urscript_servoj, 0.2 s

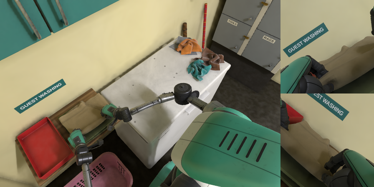R joints 77 20 -82 87 23 -65 75, 621 34 920, 27 10 -96, 96 5 27, 0, tips 18 48 121, 22 64 127, 3 61 125, -13 54 122, -28 55 109. L joints 46 50 -47 93 33 -29 36, 657 208 916, 46 -21 -86, -85 17 -49, 2, tips 16 -40 123, 21 -59 126, 4 -56 125, -13 -52 123, -27 -51 110. Torso joints 260. Base. Camera 105 254 1906, 39 -41 -83, -76 -65 -4
servoj([1.3358, 0.3464, -1.4331, 1.5191, 0.4041, -1.1376, 1.3149]) # right
rq_move(254) # right
set_thumb([0.018, 0.048, 0.121]) # right
set_index([0.022, 0.064, 0.127]) # right
set_middle([0.003, 0.061, 0.125]) # right
set_ring([-0.013, 0.054, 0.122]) # right
set_little([-0.028, 0.055, 0.109]) # right
servoj([0.8011, 0.8644, -0.8163, 1.6303, 0.5740, -0.5019, 0.6309]) # left
rq_move(249) # left
set_thumb([0.016, -0.040, 0.123]) # left
set_index([0.021, -0.059, 0.126]) # left
set_middle([0.004, -0.056, 0.125]) # left
set_ring([-0.013, -0.052, 0.123]) # left
set_little([-0.027, -0.051, 0.110]) # left
set_torso([0.260])
set_base([0.000, 0.000, 0.0000])

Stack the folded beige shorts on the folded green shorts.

servoj([1.3373, 0.3474, -1.4309, 1.5203, 0.4120, -1.1389, 1.3102]) # right
rq_move(255) # right
set_thumb([0.021, 0.078, 0.101]) # right
set_index([0.020, 0.033, 0.114]) # right
set_middle([0.004, 0.049, 0.120]) # right
servoj([0.8027, 0.8655, -0.8170, 1.6309, 0.5770, -0.5037, 0.6302]) # left
rq_move(255) # left
set_thumb([0.021, -0.079, 0.100]) # left
set_index([0.019, -0.031, 0.113]) # left
set_middle([0.004, -0.043, 0.119]) # left
set_ring([-0.012, -0.049, 0.122]) # left
set_base([0.000, 0.000, 0.0002])
